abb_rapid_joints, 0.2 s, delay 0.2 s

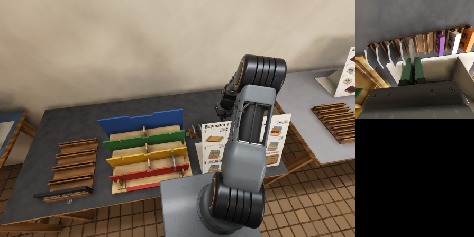R joints 22 46 101 0 33 -22, 489 -177 133, 0 0 -100, 0 -100 0, 6. Torso joints 590. Base. Camera 12 154 848, 57 -10 -81, -17 -99 0
MoveAbsJ [22.5,46.3,101.0,0.1,32.6,-22.4], vmax, fine, tool0;
g_MoveTo 5.5;
Set_torso [590.2];
Set_base [0.0,0.0,0.0];

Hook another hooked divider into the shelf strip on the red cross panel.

MoveAbsJ [21.6,36.7,99.7,0.5,43.3,-21.8], vmax, fine, tool0;
g_MoveTo 0.0;
Set_base [0.1,0.0,0.0];
